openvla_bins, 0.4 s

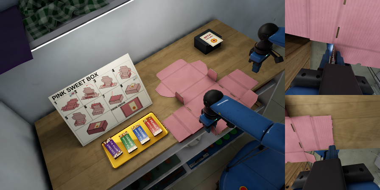R 563 -127 1046, 19 59 78, 76 -59 26, 0. L 312 150 968, 19 60 78, 81 -54 21, 22. Base. Camera 927, -19 -59 -78

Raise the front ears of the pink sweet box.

128 128 128 128 128 128 0 128 129 129 128 128 128 1 128 128 128
